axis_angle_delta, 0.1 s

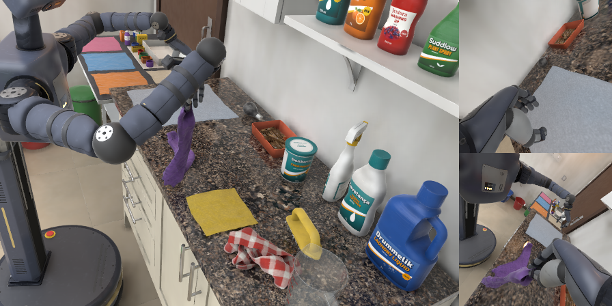R 503 -183 1003, 1 0 -100, -29 96 0, 0, tips 14 40 124, 21 50 125, 4 49 126, -13 47 122, -28 49 109. L 517 397 867, 0 0 -100, -100 8 0, 45, tips 15 -17 124, 21 -76 125, 4 -77 125, -13 -77 122, -28 -78 109. Base. Camera 434 -1147 1509, 18 81 -56, 98 -13 12

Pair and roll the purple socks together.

right position: 0.0 0.0 0.0; thumb: 0.5 3.5 -1.9; index: -0.3 -2.1 -1.1; middle: 0.1 -1.2 -0.6; ring: 0.0 0.1 0.0; little: 0.0 0.0 0.0
left gripper: 4.4; thumb: 0.0 0.0 0.0; index: 0.0 -0.1 0.0; middle: 0.0 0.0 0.0; ring: 0.0 0.0 0.0; little: 0.0 0.1 0.0
base: 0.0 0.0 0.0
